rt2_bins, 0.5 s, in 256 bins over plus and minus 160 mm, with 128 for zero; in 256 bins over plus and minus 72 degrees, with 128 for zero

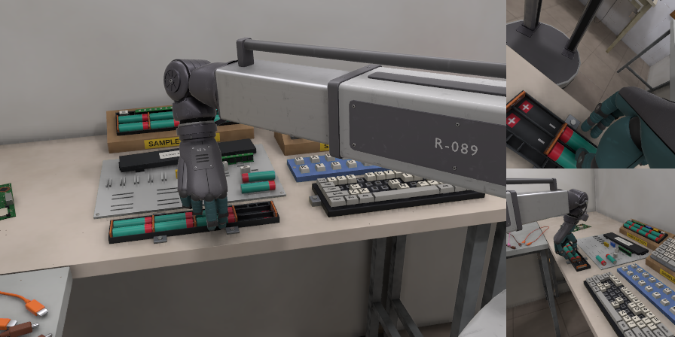R 618 212 15, 22 -8 -97, -92 30 -24, 22, tips 15 29 121, 24 66 123, 6 67 122, -8 28 65, -17 31 57. Base. Camera -117 513 494, 80 -41 -44, -47 -88 -4

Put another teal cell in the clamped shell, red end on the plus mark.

0 129 127 147 130 127 124 184 128 127 128 128 130 128 128 129 128 127 129 133 127 128 133 128 128 128
